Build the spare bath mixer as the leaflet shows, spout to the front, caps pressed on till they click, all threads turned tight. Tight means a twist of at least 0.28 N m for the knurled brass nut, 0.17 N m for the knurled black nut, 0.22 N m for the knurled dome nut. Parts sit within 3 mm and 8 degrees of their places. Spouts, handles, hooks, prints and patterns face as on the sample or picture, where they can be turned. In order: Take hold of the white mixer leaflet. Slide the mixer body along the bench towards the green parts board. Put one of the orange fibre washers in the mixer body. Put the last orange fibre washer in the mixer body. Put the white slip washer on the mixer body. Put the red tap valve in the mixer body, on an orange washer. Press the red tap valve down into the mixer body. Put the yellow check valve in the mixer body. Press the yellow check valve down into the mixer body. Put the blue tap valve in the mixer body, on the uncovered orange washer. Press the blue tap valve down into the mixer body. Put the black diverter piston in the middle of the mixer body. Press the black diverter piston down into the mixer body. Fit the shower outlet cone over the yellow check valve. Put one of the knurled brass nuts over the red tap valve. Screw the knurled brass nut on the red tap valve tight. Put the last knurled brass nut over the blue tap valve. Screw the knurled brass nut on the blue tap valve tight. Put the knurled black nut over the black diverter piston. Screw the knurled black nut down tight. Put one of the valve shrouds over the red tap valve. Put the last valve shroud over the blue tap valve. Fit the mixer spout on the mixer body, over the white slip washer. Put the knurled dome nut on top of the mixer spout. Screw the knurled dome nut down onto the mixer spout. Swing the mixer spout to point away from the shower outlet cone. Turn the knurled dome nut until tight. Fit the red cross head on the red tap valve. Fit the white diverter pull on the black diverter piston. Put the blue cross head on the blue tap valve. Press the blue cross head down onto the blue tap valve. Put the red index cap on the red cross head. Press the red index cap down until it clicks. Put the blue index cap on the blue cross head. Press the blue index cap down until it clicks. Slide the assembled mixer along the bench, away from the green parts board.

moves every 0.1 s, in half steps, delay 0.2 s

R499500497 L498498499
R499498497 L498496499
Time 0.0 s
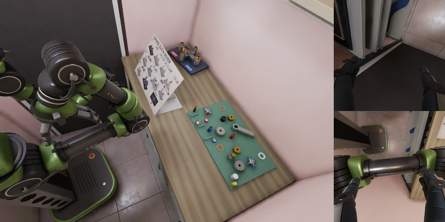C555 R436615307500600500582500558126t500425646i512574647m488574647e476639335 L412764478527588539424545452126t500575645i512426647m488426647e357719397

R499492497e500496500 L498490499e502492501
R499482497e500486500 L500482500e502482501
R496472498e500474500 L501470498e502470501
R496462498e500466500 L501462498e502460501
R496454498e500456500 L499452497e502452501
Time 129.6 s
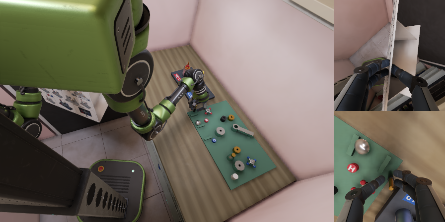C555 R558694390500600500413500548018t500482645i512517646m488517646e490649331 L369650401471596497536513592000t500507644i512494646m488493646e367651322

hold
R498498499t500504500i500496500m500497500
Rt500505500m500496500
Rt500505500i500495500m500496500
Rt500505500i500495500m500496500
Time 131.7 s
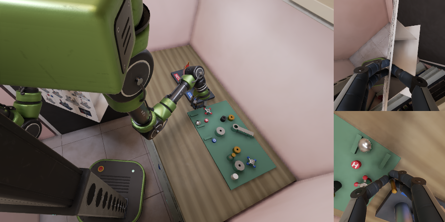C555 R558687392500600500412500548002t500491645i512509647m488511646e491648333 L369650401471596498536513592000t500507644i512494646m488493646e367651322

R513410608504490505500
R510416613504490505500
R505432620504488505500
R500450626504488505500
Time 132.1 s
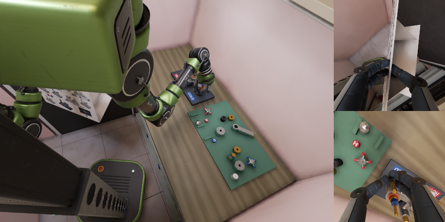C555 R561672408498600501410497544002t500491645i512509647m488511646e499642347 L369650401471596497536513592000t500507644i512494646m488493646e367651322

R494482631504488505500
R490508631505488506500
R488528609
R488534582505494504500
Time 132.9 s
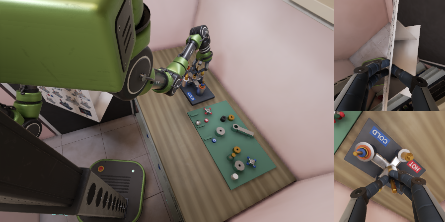C555 R560668445491600504406491533002t500491645i512509647m488511646e508624373 L369650401471596497536513592000t500507644i512494646m488493646e367651322

hold
hold
hold
hold
hold
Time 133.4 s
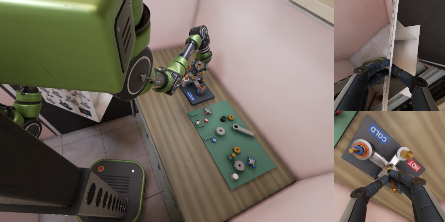C555 R560669446491600504406490533002t500491645i512509647m488511646e508624373 L369650401471596497536513592000t500507644i512494646m488493646e367651322

hold
hold
R498504499497498500500t500505498i500494497m500493497
R498510499495498504500
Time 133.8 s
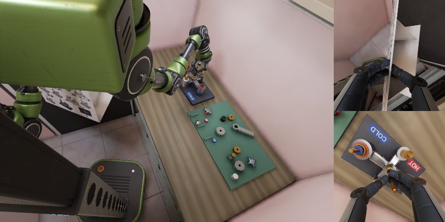C555 R560669446491600504406490533002t500491645i512509647m488511646e508624373 L369650401471596497536513592000t500507644i512494646m488493646e367651322

R497514500495500504500
R498514499496500502500
R498516499
R498514499
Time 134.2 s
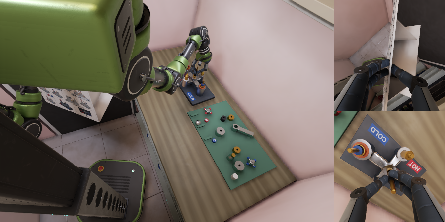C555 R560670446490599502406490533002t500491645i512508646m488510646e508623374 L369650401471596497536513592000t500507644i512494646m488493646e367651322

R498510499
Rt500506498i500496498
hold
hold
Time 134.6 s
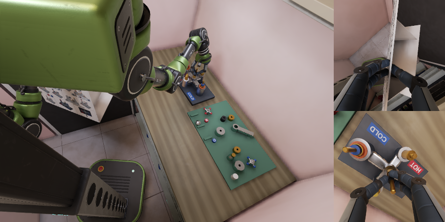C555 R560673446490599501406490533001t500491645i512508646m488510646e508623375 L369650401471596497536513592000t500507644i512494646m488493646e367651322

R498508496
R498516496
R496524495502500501500
R498524496t500505498i500497499m500495498
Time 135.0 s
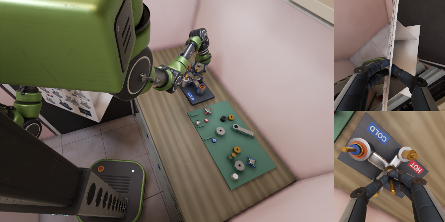C555 R560673446490599501406490533002t500491645i512508646m488510646e508623375 L369650401471596497536513592000t500507644i512494646m488493646e367651322

R498518496t500502500i500499500m500498500
Rt500499500i500501500m500501500
Rt500498499i500503500m500503500
Rt500497499i500504500m500504500
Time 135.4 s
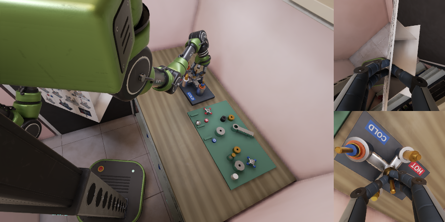C555 R559676446490599502406489533002t500490646i512508646m488510646e508623374 L369650401471596498536513592000t500507644i512494646m488493646e367651322

Rt500496500i500506501m500506501
Rt500492500i500511502m500511502
Ri500513503m500513503
Rt500496500i500514504m500514504
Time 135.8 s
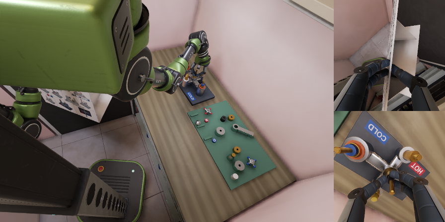C555 R559676446489599502406489533006t500487645i512509644m488511644e508623374 L369650401471596498536513592000t500507644i512494646m488493646e367651322

Ri500514504m500513504
R494506498i500514504m500505502
R487488501498500496500i500515505m500496500
R480466503497500493500i500515505m500494499
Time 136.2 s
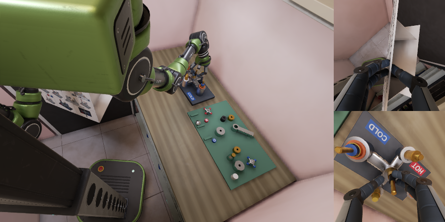C555 R560676446489599502406489533021t500480645i512513644m488524647e508623374 L369650401471596498536513592000t500507644i512494646m488493646e367651322

R484432506498500489500i500499500
R486416502498500486500i500493499
R493416500498500486500i500492499
R496426499498500489500i500495499
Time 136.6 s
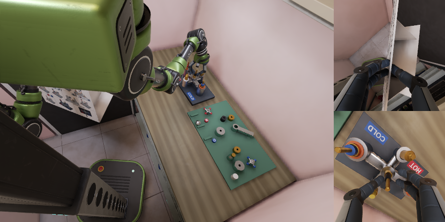C555 R558671447493600501406493533025t500480645i512525648m488520647e506624375 L369650401471596497536513592000t500507644i512494646m488493646e367651322

R497452498
R500476497500500497500
R500492497
hold
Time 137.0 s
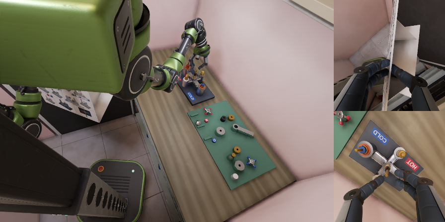C555 R557660447499600500406499533022t500480645i512519647m488519646e505623376 L369650401471596497536513592000t500507644i512494646m488493646e367651322

hold
hold
hold
R486498502501502498500
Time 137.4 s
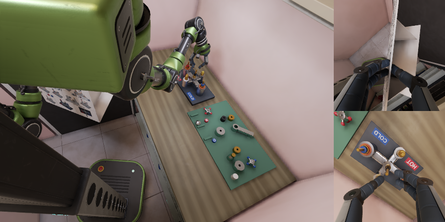C555 R557659447499600500406499533022t500480645i512519647m488519646e505623376 L369650401471596497536513592000t500507644i512494646m488493646e367651322

R474496506
R473498507500500497500
R483502503
R493512500
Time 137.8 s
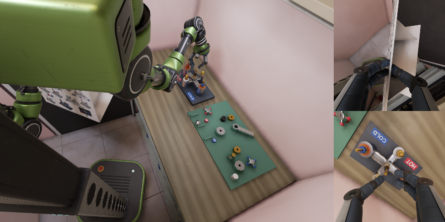C555 R556659447500600500406500533022t500480645i512519647m488519646e504623376 L369650401471596497536513592000t500507644i512494646m488493646e367651322

R497522498
R497528498
R497530498
R498530499
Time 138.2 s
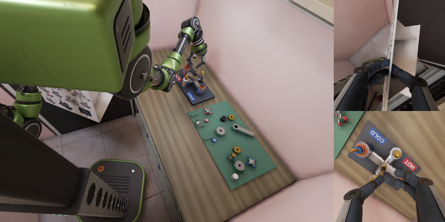C555 R554662448501600500406501533022t500480645i512519647m488519646e503624376 L369650401471596497536513592000t500507644i512494646m488493646e367651322

R497530498
R497522498t500499501
hold
hold
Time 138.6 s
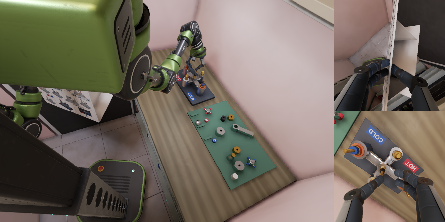C555 R554666448501600500406501533021t500482644i512519647m488519646e503624376 L369650401471596498536513592000t500507644i512494646m488493646e367651322

Rt500497502
hold
Rt500496502
R503502492t500486502i500509500m500508500
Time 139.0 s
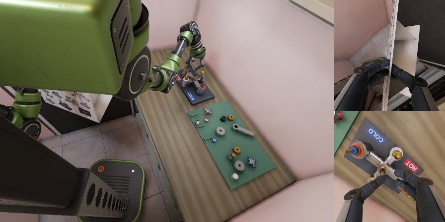C555 R553666448502600500406502533020t500482644i512519647m488519646e503624376 L369650401471596498536513592000t500507644i512494646m488493646e367651322

R513478485t500484502
R537466462t500483502i500507500
R565466434t500493501
R585478406502498501500t500502499
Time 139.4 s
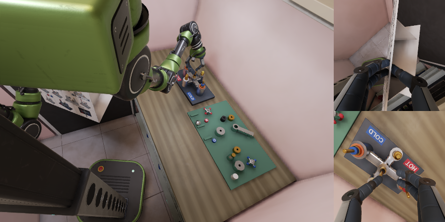C555 R554666448501600499406501533035t500473646i512525647m488525647e503625375 L369650401471596497536513592000t500507644i512494646m488493646e367651322

R594490390t500505499
R593496385
R590500382500498500500
R584504380t500501500
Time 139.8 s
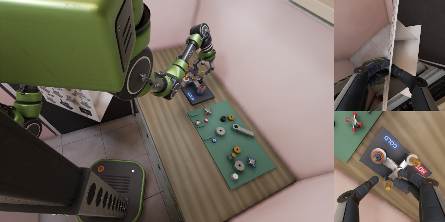C555 R568661433500600500405500532041t500469646i512528647m488527647e509630366 L369650401471596498536513592000t500507644i512494646m488493646e367651322

R579506377498496499500t500501500
R572508372
R566510368
R561512364500498500500
